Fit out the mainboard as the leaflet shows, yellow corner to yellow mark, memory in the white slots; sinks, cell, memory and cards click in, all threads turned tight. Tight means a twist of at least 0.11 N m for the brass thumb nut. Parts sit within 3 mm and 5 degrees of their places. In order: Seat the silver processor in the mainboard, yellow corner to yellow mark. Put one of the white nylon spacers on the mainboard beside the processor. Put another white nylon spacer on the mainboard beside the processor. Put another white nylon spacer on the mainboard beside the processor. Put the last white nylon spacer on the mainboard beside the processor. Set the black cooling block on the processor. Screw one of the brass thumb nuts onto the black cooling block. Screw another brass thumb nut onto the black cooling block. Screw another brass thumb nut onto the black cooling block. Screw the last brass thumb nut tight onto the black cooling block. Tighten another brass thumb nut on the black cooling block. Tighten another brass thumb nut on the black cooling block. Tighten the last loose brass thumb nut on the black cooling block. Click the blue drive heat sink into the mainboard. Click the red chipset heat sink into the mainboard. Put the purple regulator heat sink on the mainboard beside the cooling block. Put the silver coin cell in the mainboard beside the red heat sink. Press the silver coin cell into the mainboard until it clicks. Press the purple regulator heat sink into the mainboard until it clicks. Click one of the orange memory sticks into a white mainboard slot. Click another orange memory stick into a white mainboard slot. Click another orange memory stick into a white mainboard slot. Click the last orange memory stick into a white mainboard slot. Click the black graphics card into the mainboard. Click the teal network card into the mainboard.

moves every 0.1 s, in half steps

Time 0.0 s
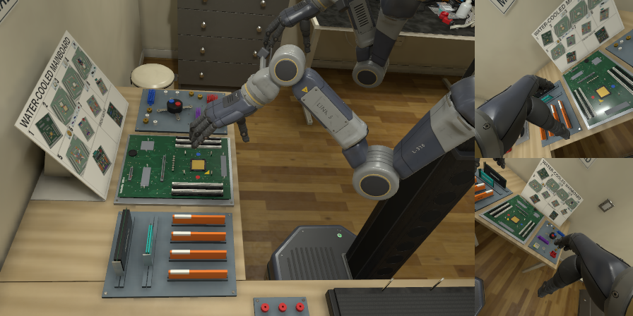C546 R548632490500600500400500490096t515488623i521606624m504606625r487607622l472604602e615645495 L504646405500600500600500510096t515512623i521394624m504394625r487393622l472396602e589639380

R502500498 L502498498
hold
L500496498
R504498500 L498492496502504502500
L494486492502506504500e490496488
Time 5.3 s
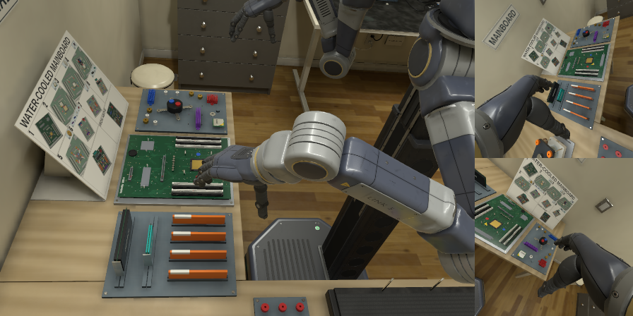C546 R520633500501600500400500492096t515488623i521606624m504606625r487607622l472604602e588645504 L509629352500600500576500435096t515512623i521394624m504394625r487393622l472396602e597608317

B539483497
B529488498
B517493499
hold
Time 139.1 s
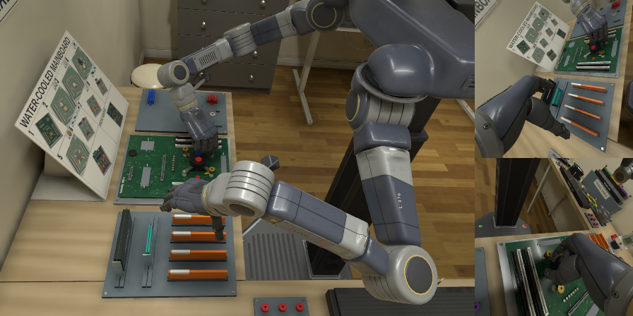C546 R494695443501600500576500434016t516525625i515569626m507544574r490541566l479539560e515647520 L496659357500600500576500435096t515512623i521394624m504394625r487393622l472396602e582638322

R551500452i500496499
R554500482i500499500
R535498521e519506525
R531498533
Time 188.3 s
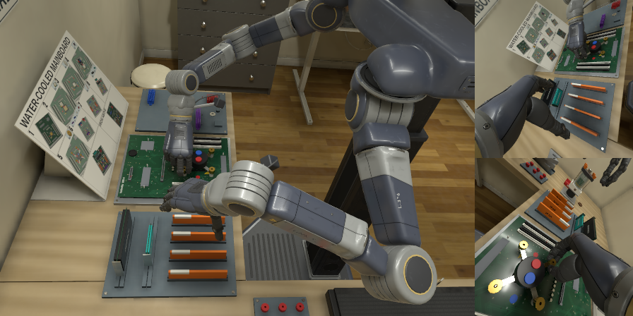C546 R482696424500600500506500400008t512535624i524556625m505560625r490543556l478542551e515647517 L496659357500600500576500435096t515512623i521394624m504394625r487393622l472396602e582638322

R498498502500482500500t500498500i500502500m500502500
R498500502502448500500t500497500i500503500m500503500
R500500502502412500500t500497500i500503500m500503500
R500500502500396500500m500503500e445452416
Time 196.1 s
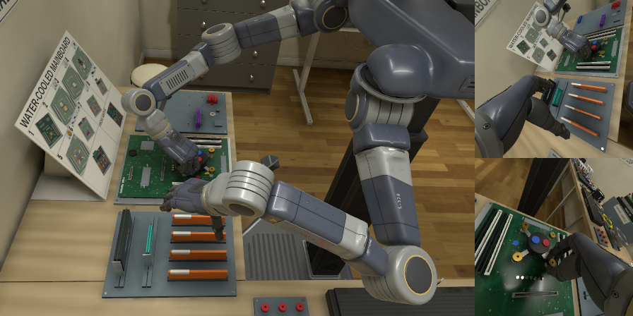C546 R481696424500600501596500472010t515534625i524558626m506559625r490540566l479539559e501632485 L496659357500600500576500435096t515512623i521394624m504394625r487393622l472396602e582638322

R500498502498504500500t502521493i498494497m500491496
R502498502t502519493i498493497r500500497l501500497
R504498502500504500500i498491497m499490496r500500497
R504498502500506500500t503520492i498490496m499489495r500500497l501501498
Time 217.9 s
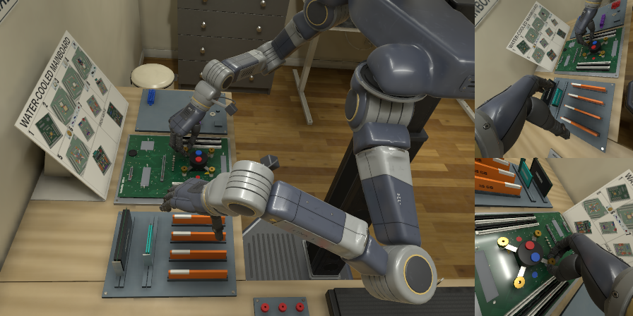C546 R480696443500600499419500441008t515536624i525559626m506559625r490541558l479539553e541663525 L496659357500600500576500435096t515512623i521394624m504394625r487393622l472396602e582638322

R502498502500564500500r500501498
R500498502502564500500t503522491
R500498502502564500500r500501499l500501499
R500498502500560502500e487508456
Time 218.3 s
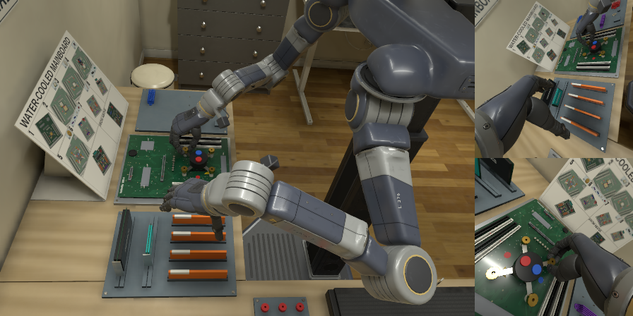C546 R480696443500600500401500485008t515536624i525559626m506559624r490542557l478541551e543669514 L496659357500600500576500435096t515512623i521394624m504394625r487393622l472396602e582638322

R500498502500538502500
hold
hold
R500498504500500500500
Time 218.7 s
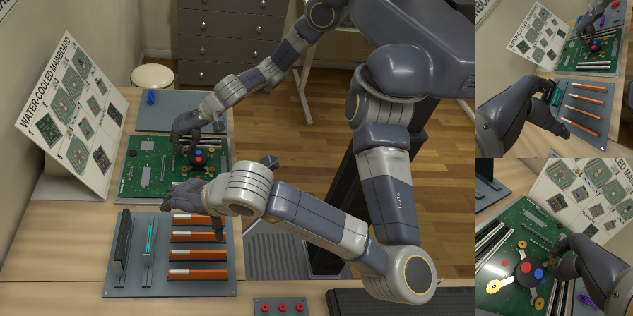C546 R480696443500600500400500496008t515536624i525559625m506559624r490543556l478541551e542669511 L496659357500600500576500435096t515512623i521394624m504394625r487393622l472396602e582638322

hold
hold
R500498504500498500500t503519493i497489496m500492497
R500498504500494500500t501508498i499496499m500497499
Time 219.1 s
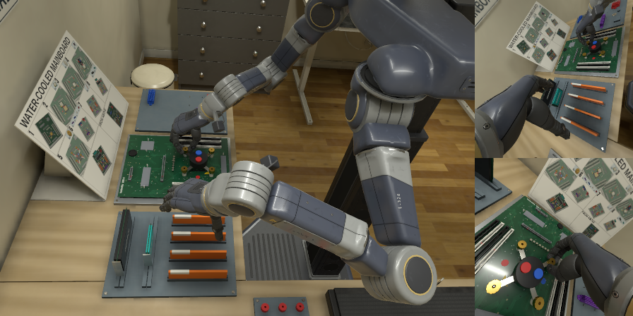C546 R480696443500600500400500496008t515536624i525559626m506559625r490543556l478541551e542669511 L496659357500600500576500435096t515512623i521394624m504394625r487393622l472396602e582638322

R500498502500490500500t500499500i500501500m500501500
R500498502500482500500t500499500i500502500m500502500
R500498504500448500500t499498500i500503500m500503500
R502500502500412500500t499497500i500504500m500504500e498474568
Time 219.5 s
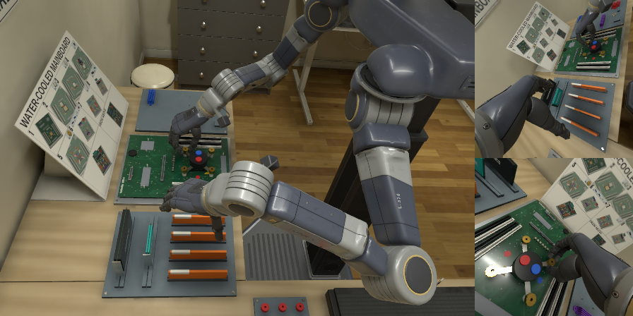C546 R480696443500600500405500467014t515533625i525562626m506561625r490543556l478541551e543668515 L496659357500600500576500435096t515512623i521394624m504394625r487393622l472396602e582638322

R502500504500396500500
R502500504500392500500m500501500
R500500504498394498500t500499499r500499502l500500503
R500498502498402498500t500499500i499500500m500500501r500498506l500499503
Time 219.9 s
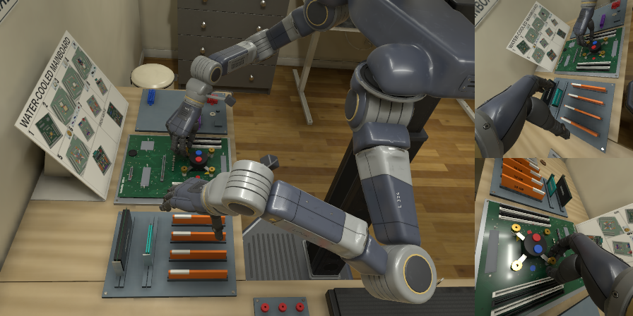C546 R480696444500600502457502410018t515531624i525565626m506563625r490542558l478541553e534656531 L496659357500600500576500435096t515512623i521394624m504394625r487393622l472396602e582638322

R500494500496438500500l501497504
Rm500501500r500499504l501498503
R504498502498496500500r500500502l501499503
Rr500500502
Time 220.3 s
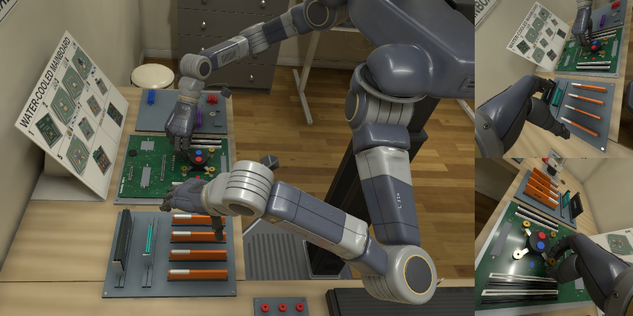C546 R480696444500600500475500403020t515530624i524564626m506564625r490540563l479539557e529651532 L496659357500600500576500435096t515512623i521394624m504394625r487393622l472396602e582638322

Rr500500502l500500502
Rt500504500i500495500m500497500r500500503l500500503
R500500500t500505500i500493500m500495500
R502500500500502500500t500505500i500493499
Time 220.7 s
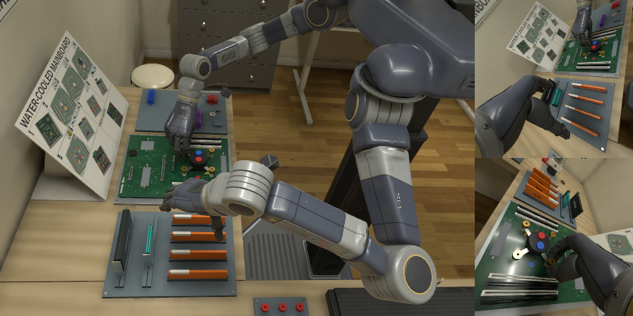C546 R480696443500600500474500403013t515533625i525561626m506561625r490540566l479539560e529651532 L496659357500600500576500435096t515512623i521394624m504394625r487393622l472396602e582638322

R502500502t500505500i499499499m500501500
R502500504500502500500t501504498i499495498m500498499
R502500504500504500500t502513495i498491497m500493497r500500497l500501498
Rt502520492i497486496m499488496l501500497
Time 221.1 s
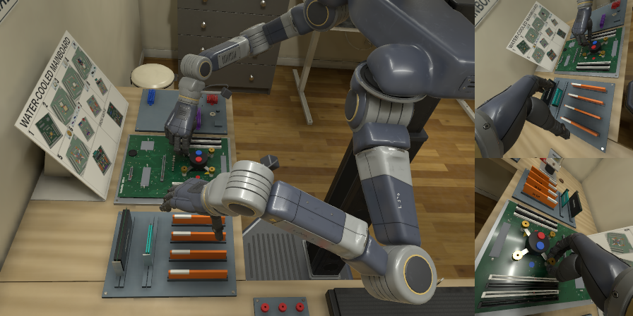C546 R480696444500600500472500404010t515536624i524560626m507560625r490540565l479539559e529651532 L496659357500600500576500435096t515512623i521394624m504394625r487393622l472396602e582638322

R502498502500502500500t503522491i497485495m499488495r500500497l501500497
R502498502500504500500r500500497l501501497
Rt503522491i497485494r500500497l501500497
R502498502500504500500m500491496r500500497l500500498
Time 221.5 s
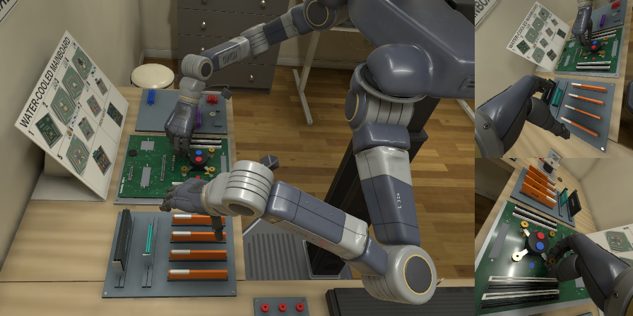C546 R480696444500600500470500405008t515536624i524559626m506558625r491540561l479539555e530652532 L496659357500600500576500435096t515512623i521394624m504394625r487393622l472396602e582638322

R502498502500518500500r500500497l500500498
R502498502500534500500
R502498502500542502500i497486495r499501497l500501498
R502498502500542502500
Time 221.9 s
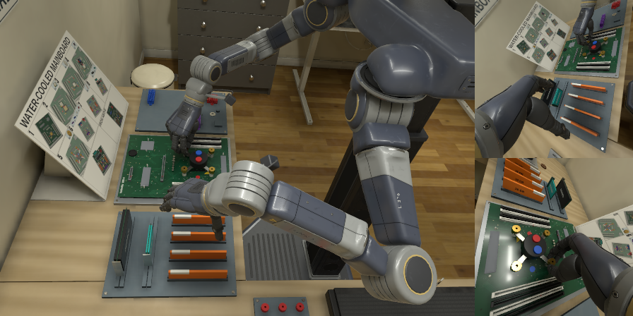C546 R480696443500600499447499415008t513536623i524558626m506559625r490541558l479540553e534655531 L496659357500600500576500435096t515512623i521394624m504394625r487393622l472396602e582638322

R500498502500528500500e510512494
Rr500501499l500501499
hold
hold
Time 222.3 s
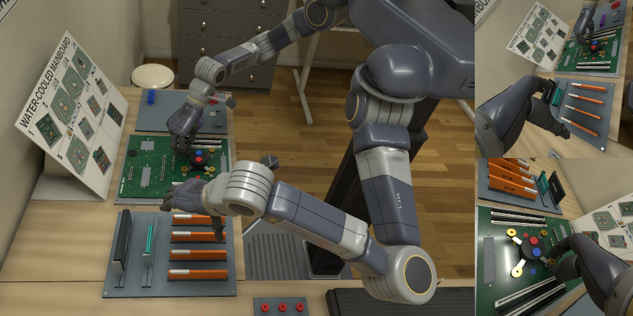C546 R480696443500600499440500420008t513536624i524558626m506559625r490542557l478541551e535657531 L496659357500600500576500435096t515512623i521394624m504394625r487393622l472396602e582638322

Rr500501499l500501499
hold
hold
hold
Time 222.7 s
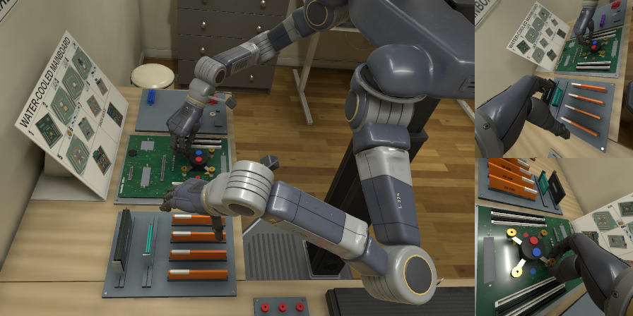C546 R480696443500600499440500420008t513536624i524558626m506559625r490542556l478542551e535657531 L496659357500600500576500435096t515512623i521394624m504394625r487393622l472396602e582638322

hold
hold
hold
Rt506522492m499490495r500501500
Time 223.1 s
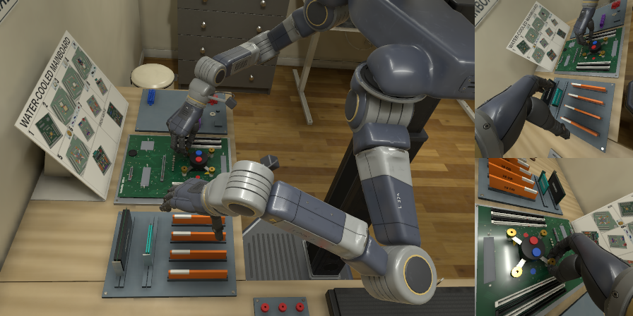C546 R480696443500600499440500420008t514536624i524558626m506559625r490543556l478542551e535657531 L496659357500600500576500435096t515512623i521394624m504394625r487393622l472396602e582638322

hold
hold
hold
hold
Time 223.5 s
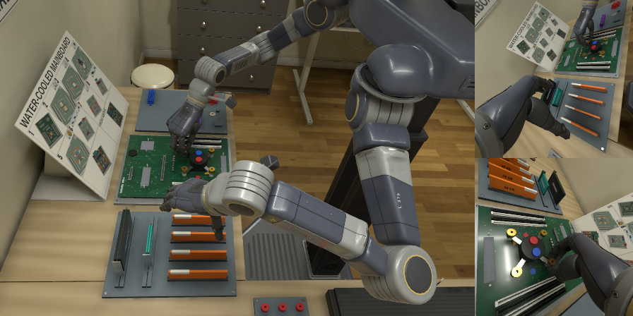C546 R480696443500600500440500420007t514536624i524559626m505558624r490543556l478542551e535657531 L496659357500600500576500435096t515512623i521394624m504394625r487393622l472396602e582638322

hold
R500498502500518500500
R500498502500536500500
R500498502500526502500
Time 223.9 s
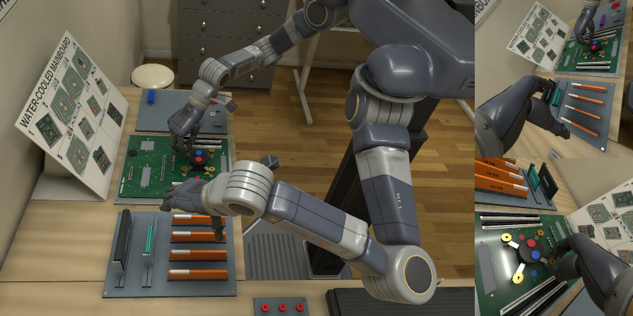C546 R480696443500600499428500431007t514536624i524559626m505558624r490543556l478542551e538660528 L496659357500600500576500435096t515512623i521394624m504394625r487393622l472396602e582638322

Rt505522491i497486494m501492496
hold
R500498502500500500500
hold
hold
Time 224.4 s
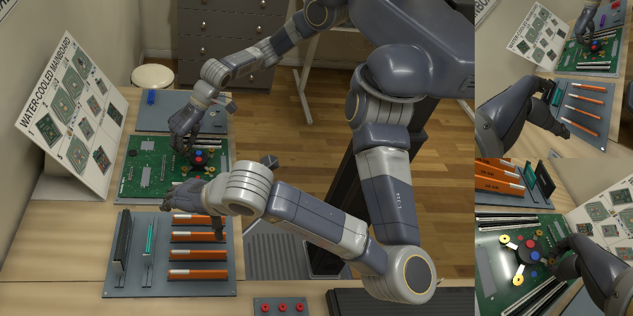C546 R480696443500600499427500432007t515536624i525558626m506558624r490543556l478542551e538661528 L496659357500600500576500435096t515512623i521394624m504394625r487393622l472396602e582638322

hold
hold
hold
hold
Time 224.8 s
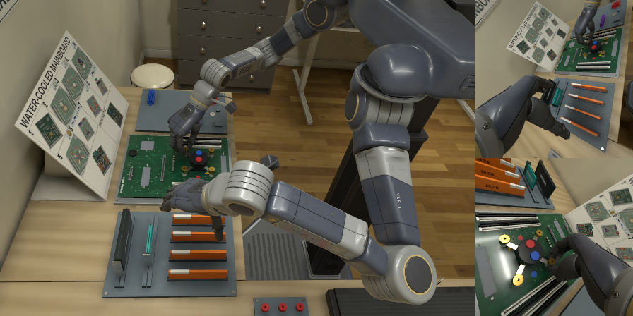C546 R480696443500600500427500432007t515536624i525558625m506558624r490543556l478542551e538661528 L496659357500600500576500435096t515512623i521394624m504394625r487393622l472396602e582638322

hold
hold
hold
hold
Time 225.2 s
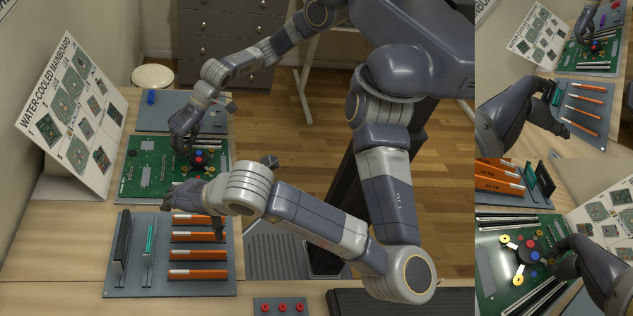C546 R480696443500600500427500432007t515536624i525558625m506558624r490543556l478542551e538661528 L496659357500600500576500435096t515512623i521394624m504394625r487393622l472396602e582638322

hold
hold
hold
hold
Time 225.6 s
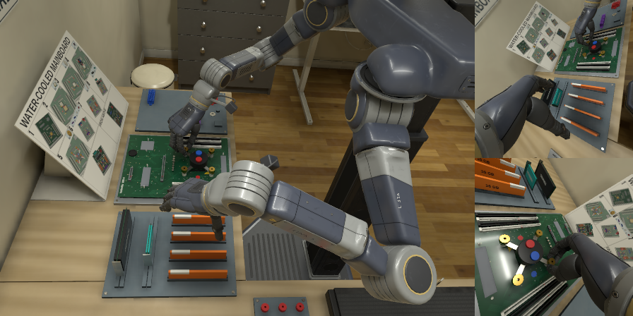C546 R480696443500600500427500432007t515536624i525558625m506558624r490543556l478542551e538661528 L496659357500600500576500435096t515512623i521394624m504394625r487393622l472396602e582638322

hold
R502498502500526500500
R502498502500552500500
R502498500500562500500
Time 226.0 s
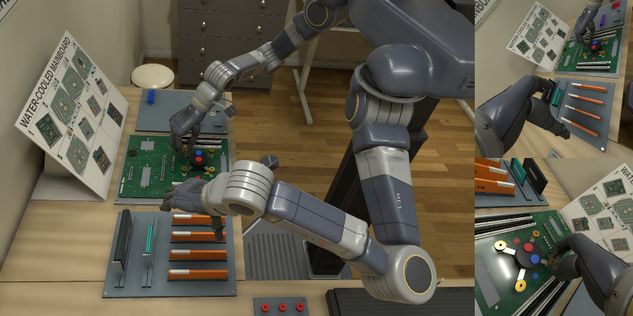C546 R480696443500600499415500447007t515536624i525558625m507558624r490543556l478542551e541664523 L496659357500600500576500435096t515512623i521394624m504394625r487393622l472396602e582638322

R502498500500564500500
R500498502500564500500e497516452
R500498502502558500500
R500498502502536502500
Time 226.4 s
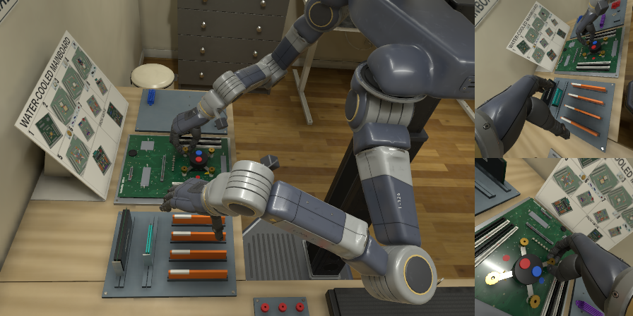C546 R480696443500600500400500491007t514536624i525558625m507558624r490543556l478542551e542669513 L496659357500600500576500435096t515512623i521394624m504394625r487393622l472396602e582638322

hold
hold
R500498504500498500500t504517494i497490497m499494498
R500498502500496500500t501506498i499496499m500498499
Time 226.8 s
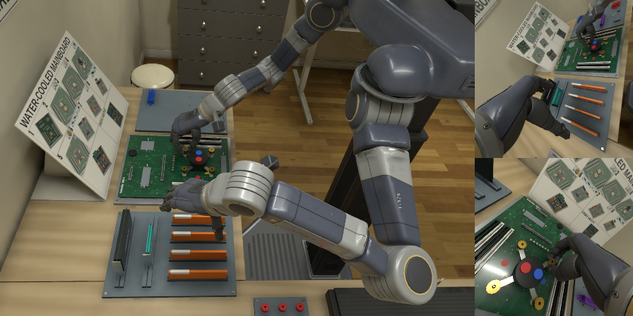C546 R480696443500600500400500496007t514536624i525558625m506558624r490543556l478542551e541669512 L496659357500600500576500435096t515512623i521394624m504394625r487393622l472396602e582638322

R500498502500490500500t500499500i500501500m500501500
R500498504500480500500t500498500i500502500m501502500
R500500504500446500500t500498500i500503500m500503500e505488542
R502500502500412500500t500497500i500504500m500504500
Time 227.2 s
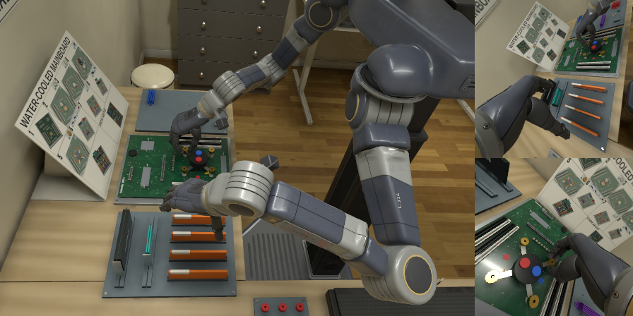C546 R480696443500600500403500475013t514532624i525561626m507560625r490543556l478542551e542668516 L496659357500600500576500435096t515512623i521394624m504394625r487393622l472396602e582638322

R502500504500400500500m500504500
R502500504500398498500t500498500m500501500r500499502l500499501
R502500502498400498500t501499500i499501500m500500501r500497503l500498504
R500498502498404498500t501499500m500500501r500497504l501497504
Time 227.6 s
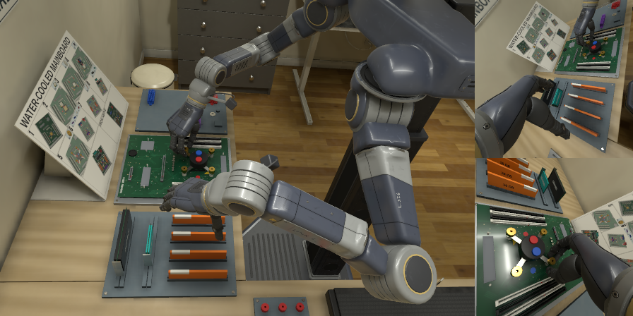C546 R480696444500600501446501416019t514530624i525564626m507563625r490542558l478541552e534656531 L496659357500600500576500435096t515512623i521394624m504394625r487393622l472396602e582638322

R500496502498432500500m500501500r500499506l501499505e450450517
R500496500496470500500
Rl500500503
R504498500r500500502
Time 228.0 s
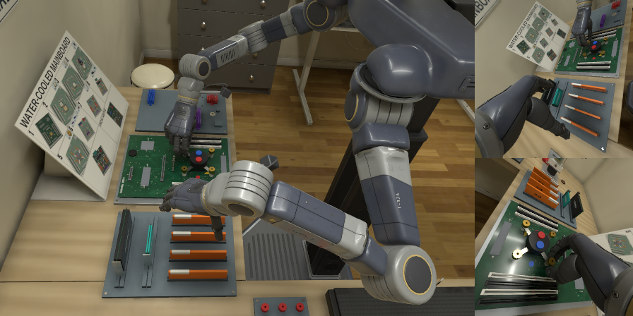C546 R480696444500600500475500403020t515530624i524564626m507564625r490541563l478540557e528650533 L496659357500600500576500435096t515512623i521394624m504394625r487393622l472396602e582638322

hold
Rr500500502l501500501
Rt500505500i499494499m500496500l501500502
hold
R502498502500502500500t500505500i500496500m500496500
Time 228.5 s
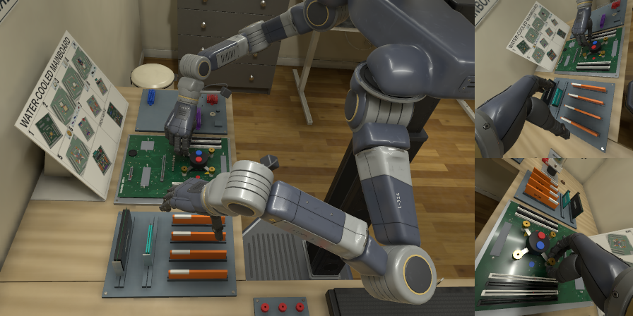C546 R480696443500600500475500403014t515533624i524562626m507562625r490541566l479539560e528650533 L496659357500600500576500435096t515512623i521394624m504394625r487393622l472396602e582638322

Rt500504500i500501500m499500500
R502500502500504500500t501505498i499496499m500498499l500500499
R502500502t502513495i498491497m500493497r500500497l500500497
R502498502500504500500t502515494i498489496m500492496
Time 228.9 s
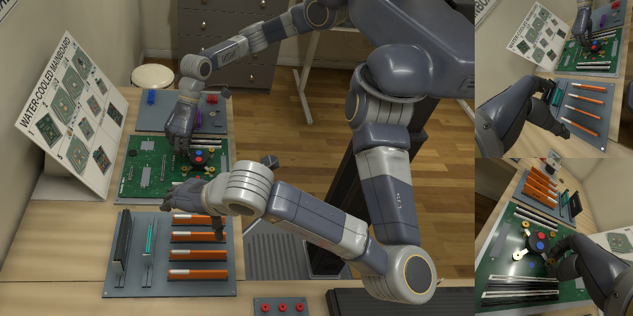C546 R480696444501600500472500404011t515535624i524561626m506561625r490541565l479539559e528650533 L496659357500600500576500435096t515512623i521394624m504394625r487393622l472396602e582638322

Rt502515495m499492497r500500497l501500497
R502498502500502502500r500500497l501501497
R502498502500504502500i499491497
R502498502500508500500r500500497l500500498
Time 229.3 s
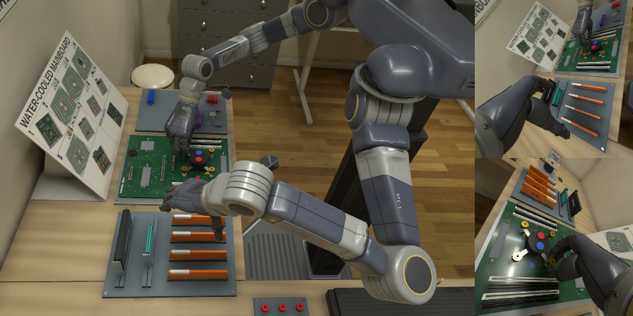C546 R480696443500600500470500405009t514536624i524560625m506560625r490541561l479540555e529651533 L496659357500600500576500435096t515512623i521394624m504394625r487393622l472396602e582638322

R502498502500522500500r500500497l500500498
R502498502500536500500
R502498502500544500500r499501498l500501498
R502498500500540500500
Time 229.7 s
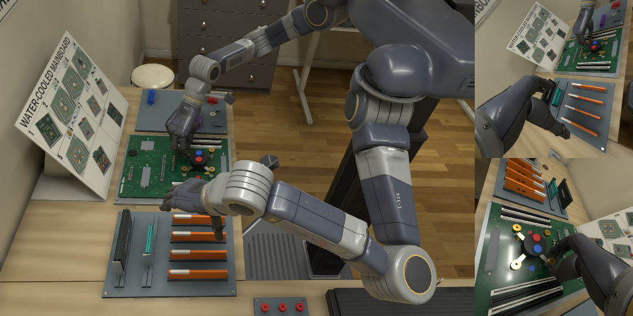C546 R480696444500600500448500414008t513536624i525560625m506558624r490541558l479540553e533655532 L496659357500600500576500435096t515512623i521394624m504394625r487393622l472396602e582638322

R502498500500522500500
Rt505514495m500495498r500501499l500501499
hold
Rt505516494i497490497m500494497r500501499
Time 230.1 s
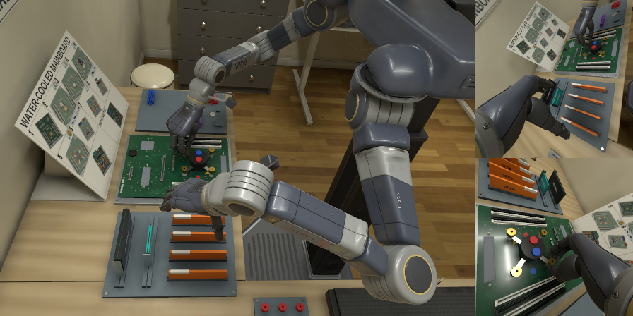C546 R480696444501600500440500420008t514536624i525560625m506558624r490542557l478542551e535657531 L496659357500600500576500435096t515512623i521394624m504394625r487393622l472396602e582638322

Rt505519493i497489496m500493497r500501499
Rt505521491i497488495m500492496
R500498502500506502500
R500498502500524502500
R500498502500534500500e516518484
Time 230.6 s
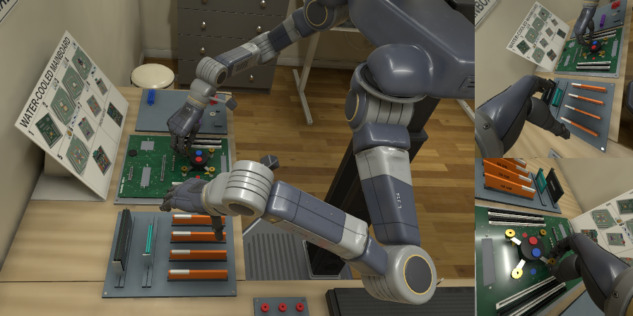C546 R480696443500600500432500427007t514536623i524559625m506558624r490543556l478542551e537659529 L496659357500600500576500435096t515512623i521394624m504394625r487393622l472396602e582638322

R500496502500522500500
hold
R500498502500502500500
hold
